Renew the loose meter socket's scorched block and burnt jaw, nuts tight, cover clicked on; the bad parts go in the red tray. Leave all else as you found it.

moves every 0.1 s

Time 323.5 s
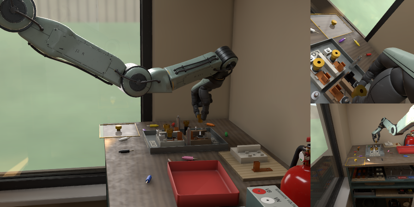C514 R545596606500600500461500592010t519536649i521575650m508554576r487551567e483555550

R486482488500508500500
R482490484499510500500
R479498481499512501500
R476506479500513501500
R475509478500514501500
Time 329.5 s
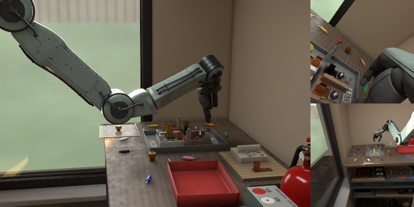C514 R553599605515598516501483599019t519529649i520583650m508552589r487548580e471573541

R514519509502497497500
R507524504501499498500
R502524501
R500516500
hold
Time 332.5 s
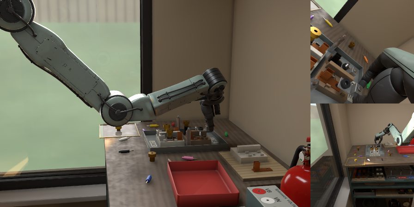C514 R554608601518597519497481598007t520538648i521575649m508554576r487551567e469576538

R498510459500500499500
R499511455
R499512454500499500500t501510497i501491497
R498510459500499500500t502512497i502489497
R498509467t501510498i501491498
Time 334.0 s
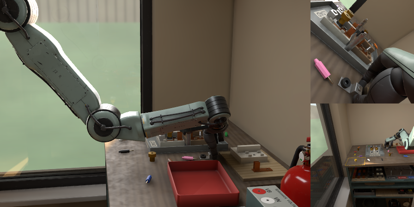C514 R553624570520596520496480598007t520539648i521575650m508554576r487551567e463583523

Rt501509497i501490497
Rt502511497i502488497
Rt501509497i501490497
Rt500503499i500497499
Rt500499500i500501500
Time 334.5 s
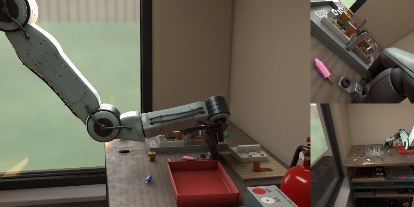C514 R553624570520596520496480598007t520539647i521576650m508554576r487551567e462583523

hold
R500500500t500498501i500501500
R500490500
R500480500
R500479500t500499500m500500501r500500501
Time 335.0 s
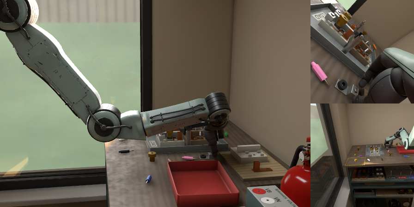C514 R553621570520596520496480598010t520537648i521578650m508554576r487551567e463583523

R499485501t500498500m500499506r500498505
R500489505499500500500m500499505r500499506
R501492511498499500500t500498500i500501500m500499508r500499507
R501493523496498500500m500500505r500499507
R501493536493497500500t500499500m500501505r500499506
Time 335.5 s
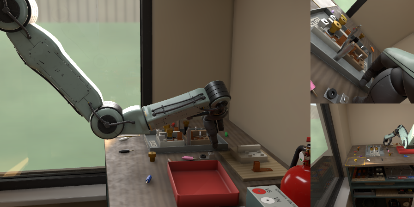C514 R553614573520596518495483598012t519535648i521579650m508552583r487550574e465581526

R501492548491496500500m500500503r500499504
R502491555490495500500m500500503
R502491558490495499500
R502490558490495499500m500500502
R501491556490495499500m500500502
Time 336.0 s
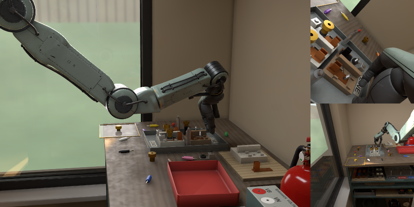C514 R554609604519598500486503599013t519534648i521579650m508553588r487548579e473569545

R501491553490496499500
R501493543492497499500
R501496530495498499500
R501505515498498499500
R501511505
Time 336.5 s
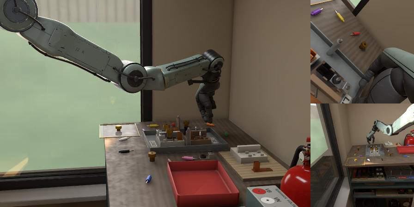C514 R554608624520597488480516597013t519534648i521579650m508553589r487548579e479553561

R501509501
R500503500
hold
hold
hold
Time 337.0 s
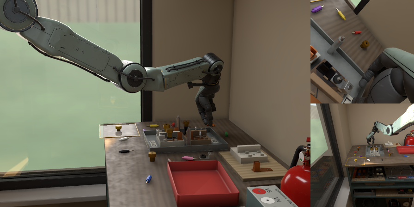C514 R555610624521597489480516597013t519534648i521579650m508553589r487548579e479554561

hold
hold
hold
R500500499
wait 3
R500509501499501500500t500501500i500499500
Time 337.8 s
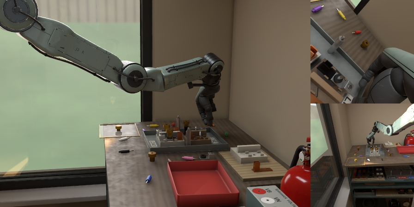C514 R555610624521597489480515597013t519534648i521579650m508553589r487548579e479554561

R499517502t500506499i500494499m500500499r500500499
R498517501t500501500i500499500m499500500r500500501
R496512500t501506499i501494499m500500498r500500499
R493506500t500497501i500502501m500500501r500500501
R492502500
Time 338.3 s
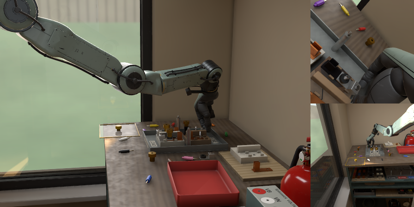C514 R553617624521597488481516597007t519537648i521575650m508553588r487548579e477556561

R493502500t500496501i499503501
Rt501498500i499503500
Ri500501500
Rt503499500
Rt503502500i500497500
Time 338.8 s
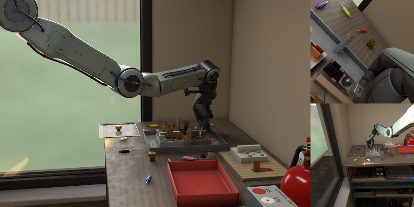C514 R552617624521597488481516597012t517534648i521578650m508553590r487548580e476558561

Rt502505501i500494500
Ri500494500
Rt502502500i500499500
Rt503508497i501491497m500500498r500500499
Rt504516495i503483494m500499496r500500496
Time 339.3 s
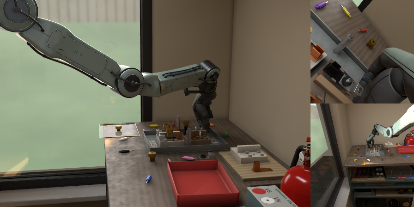C514 R552617624521597488481516597008t517537649i521575651m508553590r487548580e476558561

R500499500t504522493i504477492
R500492500m500500496r500500496
R500485500i504476492m500500496r500500497
R499482500m500500496r500500497
R499483501t503514496i502484494m500500496r500500497
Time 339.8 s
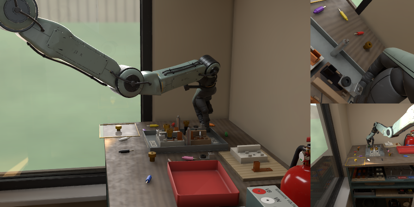C514 R552612624521597488481516597005t518539648i521574651m508552583r487548574e476558561

R495487506t503516496i503482494m500500496r500501497
R491490513t504518495i504480493m500500496r500501497
R484492522500500499500t504521493i504478492m500500496r500501497
R479490530500500498500m500501497r500501497
R474489536500499498500
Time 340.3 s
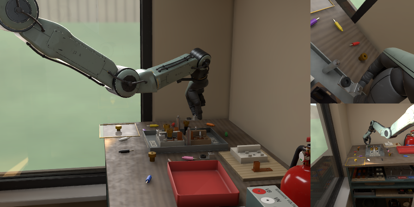C514 R544605636523597488481517597006t517539648i522573650m508553577r487550569e472559566

R472488539500499498500t504517495i502481493m500501499r500501498
R475491535500500498500t503511497i501487496m500501499r500502499
R479496529t503508498i501490497
R483507523501500499500
R488520517
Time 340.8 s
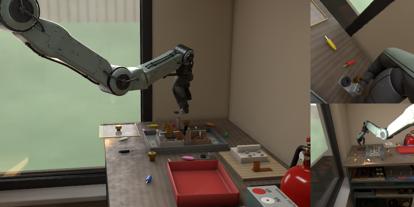C514 R532605652525596488481517597008t518537648i521574650m508554576r487552567e465559574

R493531509t502511497i502489496
R498534503t502513497i502487496
R500533500t502515496i502485495
R500528499t502517495i502483494
R500521499t503519494i503480493
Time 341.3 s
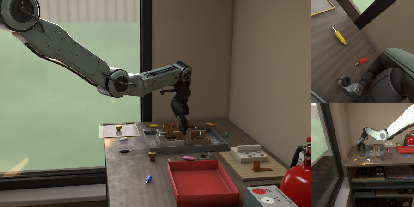C514 R531622654525596488481517597007t518538648i521573650m508554576r487552567e463561575

R500514499t504521493i504478492
R500507499
Rt503519494i503481493
Rt503521493i503479492
hold
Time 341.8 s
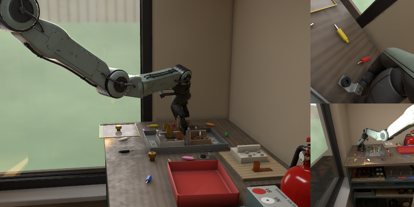C514 R531624654526596489481516597007t518538648i521573650m508554575r487552567e463561574

R500503500499500500500
Rt503517495i503483495
R500503499t501507498i501494498
Rt501500500i500501500
Rt500499500
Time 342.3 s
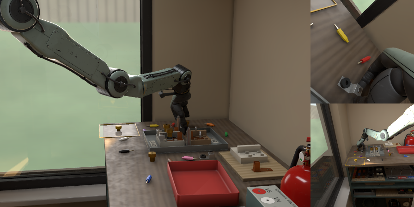C514 R531624654526596489481516597009t517535649i521573650m508554575r487552567e463561574

Ri499501500
Ri499502500
Rt500499499i499504500
Ri499505500
R500501499i499505501
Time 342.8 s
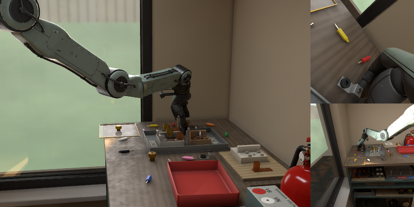C514 R531624653526596489481516597012t517533648i521574649m508554575r487552567e463561574

R500492500i499505501
R500480500t502500501i499506502m500498510r500497509
R500469500i499502501m499498514r500496512
R500463499500501500500i500500501
R500461493501507500500i500499499
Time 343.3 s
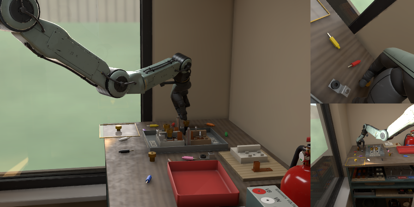C514 R531610653526596489483516597014t519533649i520580651m508552589r487548579e463561575

R501465485502514501500i500499499
R503478477504521502500r500500501
R504490472505527502500
R505498468505530502500
R505499468505530502500
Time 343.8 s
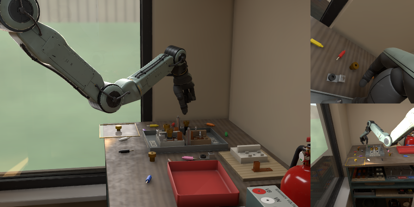C514 R532601641518598487522508597013t519533649i520579650m508552589r487548580e458572566

R504499469505529502500
R504499469505529502500
R504499468504530502500
R504499468504530502500
R503499469505529502500
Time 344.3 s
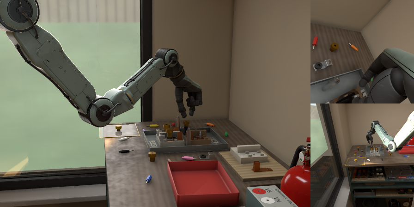C514 R534601622507599491574501567013t519533649i520579650m508552589r487548580e451582557

R503499469505529502500
R504499468504529502500
R504500468504529502500
R503505473504525502500
R502511480503519501500
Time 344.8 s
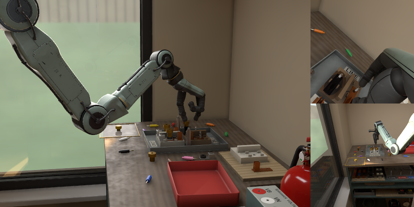C514 R535601606501600500598500522013t519533649i520579650m508552589r487548580e447587552

R501515488501511500500
R500518496
R500513500
hold
R500501500
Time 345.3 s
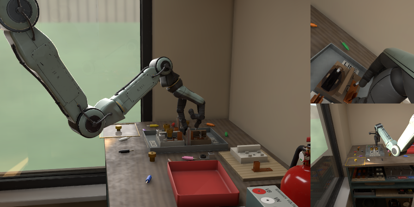C514 R536607605501600500599499516013t519533649i520579650m508552589r487548580e444589550

hold
R500501500t500501500i500499500
R500507500500500501500t501504499i501497499
R499515500t500501500i500499500
R499518500t500503499i500498499
R500515500t501508498i501493498m500500497r500501497
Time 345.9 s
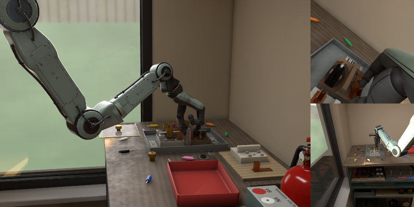C514 R535614604500600500599501516009t519536648i521576649m508552589r487548580e442590549

R500508500t502513497i502487497m500500496r500500496
Rt501513497i501488497
Rt501507498i501493498m500500496r500500497
Rt500505499i500495499m501500496r500500497
Rt500503499i500496499r500500497
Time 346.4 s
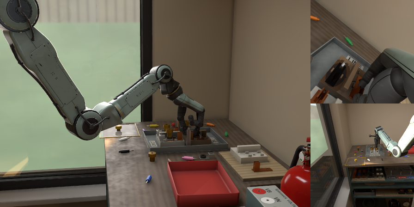C514 R535615605500600500599500516003t520541647i521572649m508552583r487548574e442590549

Rt500507498i501493498m500500496r500501497
R500500500m500500496r500501497
R500493500t501508498i502491498r500501497
R500484500i501492498m500501497r500501497
R500477500t501508498i501491498r500501497
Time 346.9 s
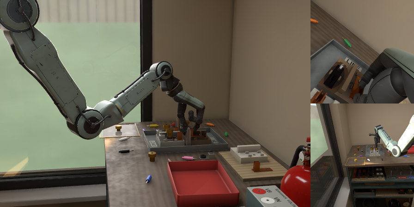C514 R535610604500600500599500516002t520541647i521572649m508553577r487550569e443590549

R500477500t501509498i501490497m500501498r500501498
R500482500r500502499
R500488501
R502491505t501510497i502490497
R503492512
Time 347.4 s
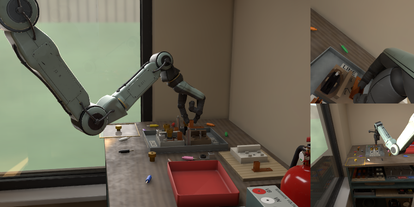C514 R536602606500600500599500516003t519541648i522572649m508554576r487552568e446587552

R504498524
R506504536
R509508546
R510508553500499500500
R510508554
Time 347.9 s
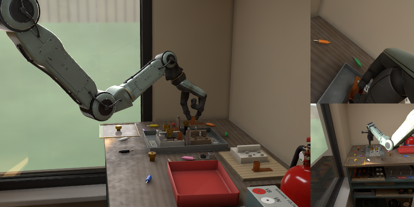C514 R540605629499600499599501517002t519541648i522572649m508554576r487552568e451578564

R510508552
R509508547
R508507543
R506509534
R504514523
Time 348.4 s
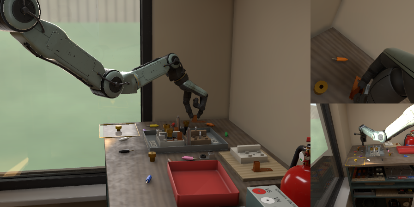C514 R544611652499600499599502517002t519541648i522572649m508554576r487552568e457562579

R502520512
R501524504
R501523500
R500518500
R500510500t503510498
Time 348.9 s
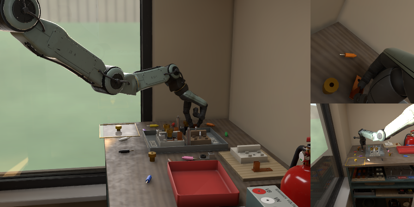C514 R545621654499600499599501517002t519541648i522572649m508554576r487552568e458560581

R500504499
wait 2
Rt502509497i501490497
Rt501505499i500495499
Rt500501500i500501500
Rt500499500
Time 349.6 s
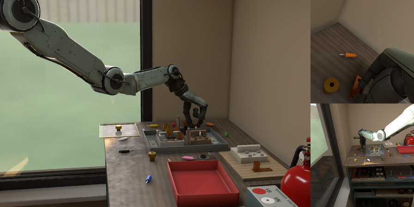C514 R545622654500600500599500517004t520540649i522573650m508554576r487552568e458560581

Ri500501500
Rt500499500i500501500
Rt500499500i500501500
R500500500t501498500i500502500
hold
Rt500497500m500499503r500499502
Ri499501500m500499507r500497507
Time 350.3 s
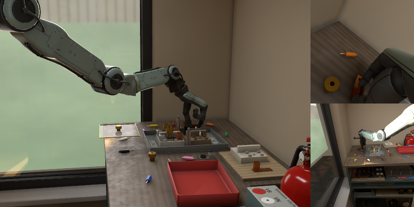C514 R545622654499600500599501517008t520538648i522576650m508554576r487552568e458560581

R500492500t499498500m500498509r500497508
R500481500i499501500m500498505r500498508
R500477500t500499500m499500506r500499505
R500479500m499502504
R499484499i500501500m500502504r500500502
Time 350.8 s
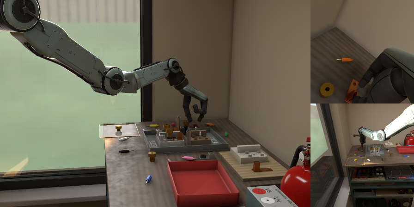C514 R545614654500600500599500517010t519535648i521577650m508552587r487548579e458560581

R499487497m500501502
R497491491
R494492481
R490494472
R488493465
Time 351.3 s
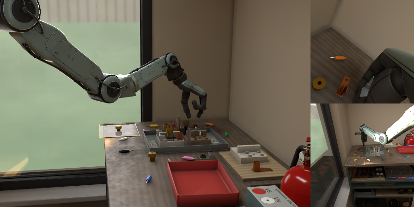C514 R542608646500600500599500517011t520535648i521578650m508553589r487548580e455568575

R486494461
R485493457
R484493456
R487495462
R490498473
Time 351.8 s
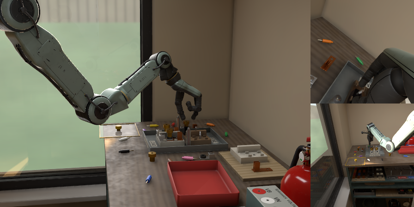C514 R535605626500600500599500517011t520535648i521578650m508553589r487549580e447582561

R495505485
R499511494
R500510498
hold
hold
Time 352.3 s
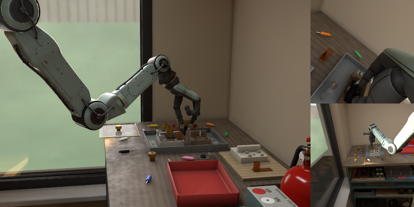C514 R533608620499600500599501517011t520535648i521578650m508553589r487549580e445585558

hold
hold
hold
R499500501
hold
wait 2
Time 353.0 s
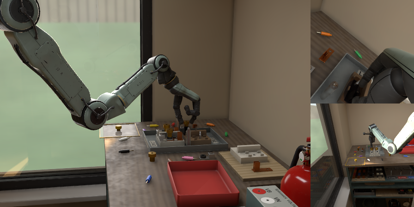C514 R532608620499600500599501517011t520535648i521578650m508553589r487549580e445585558

R501508499500500499500
R500516499
R499518499
R500513500
R500507500
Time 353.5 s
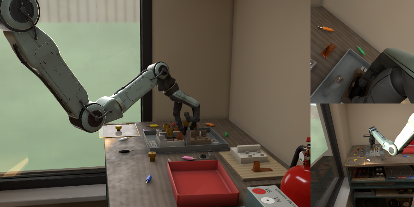C514 R533615620500600499599500517011t520535648i521578650m508553589r487549580e443586557

R500502500
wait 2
Rt500503500i500498500
Rt500504500i500497500
hold
Rt500503500i500497500
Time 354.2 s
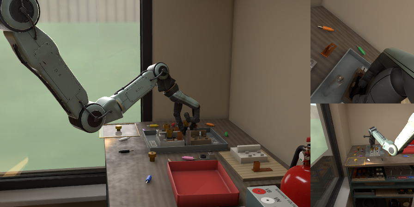C514 R533615620500600500599500517006t520539648i521576650m508553589r487549580e443586557

Rt500503500i500497500
Rt499503500i500497500
Rt500501500i500501500
Rt500503499i500497499r500500499
Rt501508498i501492498m500500496r500500497
Rt501511496i502488496r500500496
R500495500m500500496
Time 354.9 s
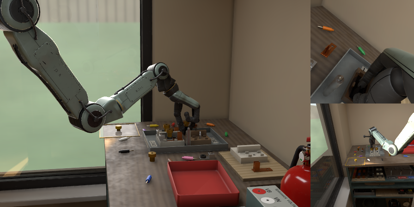C514 R533615620500600500599500517002t520541648i521573650m508553586r487549577e443586557

R500486500t501511497i502489497m500500496r500500497
R500479500m500500496r500500497
R500477500m500500496r500500497
R500473500m500500496r500501497
R500467498r500501497
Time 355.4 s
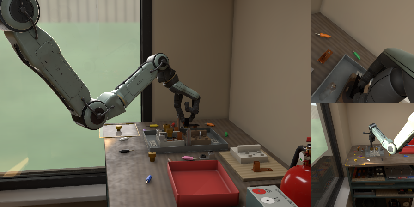C514 R533604620500600500599500517002t520542648i522573650m508553580r487549572e446584559

R500466490m500500497r500501497
R500474477m500500497r500501497
R500485465500501500500
R500497455
R500505449499501501500m500501499r500501499
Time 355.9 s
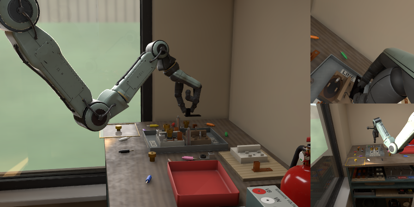C514 R532593606501600500599499516002t520542648i522573650m508553576r487550568e447586554

R501507445499502501500
R501508443500502500500
R500508442500502500500
R500507442499502500500
R500507443499502500500
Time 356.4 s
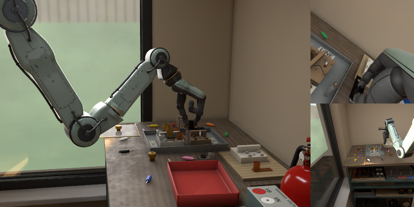C514 R533597574501600500599499513002t520542648i522573650m508554576r487551568e441593538

R500508443
R500508443499502501500
R500507443
R500507444500502500500
R500506451t502511497
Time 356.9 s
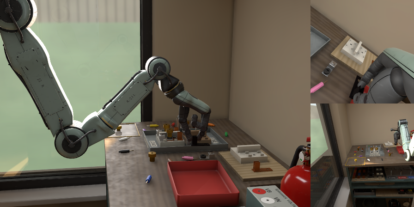C514 R533601543500600500600500510002t520542648i522573650m508554576r487551568e436597525

R500505462499501500500
R501507476499501500500
R501512489
R500512497
hold
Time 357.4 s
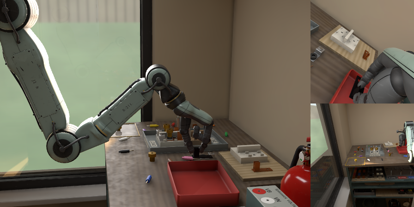C514 R533606531500600500600500509002t520542648i522573650m508554576r487551568e433598521

R499501500
hold
hold
R500511498500502499500
R499523496501503499500
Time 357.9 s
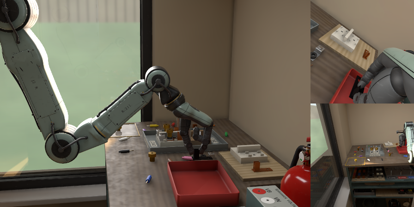C514 R533607531501600499600499508002t520542648i522573650m508554576r487551568e431599521

R498526495501503499500
R498524496501502499500
R499520498500501499500
R500514500
R500507501
